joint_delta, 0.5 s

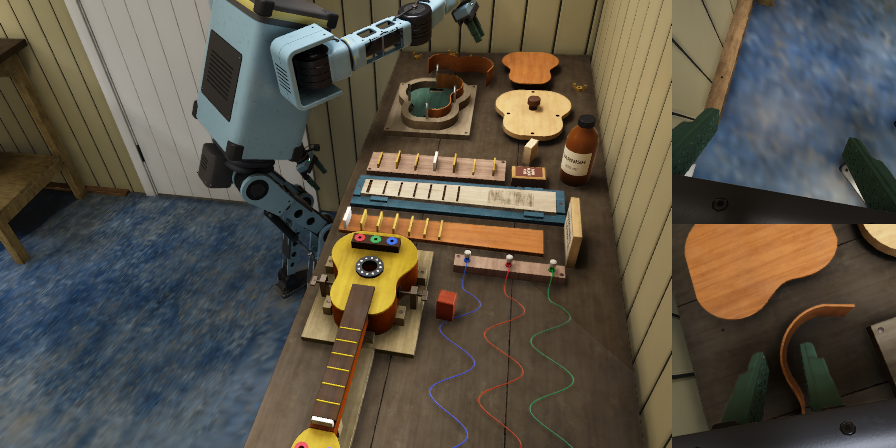R joints 118 5 -87 42 -120 94 88, 716 -169 1014, 29 -39 -87, -80 -60 0, 30. L joints 24 3 26 27 -112 35 50, 260 272 361, 38 -36 -85, -70 -72 -1, 110. Torso joints 422. Base. Camera -541 -1515 1825, 32 68 -66, 86 -51 -10

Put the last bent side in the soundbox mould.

R460452486409486450500497 L500500500499501500499500 B500500500
